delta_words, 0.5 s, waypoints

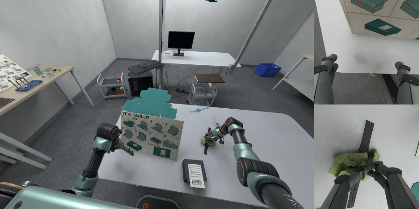R 391 758 388, -34 94 5, -93 -34 15, 0, tips 0 -2 145, 12 7 145, -12 7 148. L -225 658 257, 0 100 0, 99 0 -16, 126, tips 0 75 145, 12 -74 147, -12 -74 147. Base. Head 9 44. Camera 792, 0 70 72, 100 0 0

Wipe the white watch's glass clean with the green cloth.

R right 10 down 2 near 5 tipaway 0t500532476i500477488m500471482 L right 0 B500500500
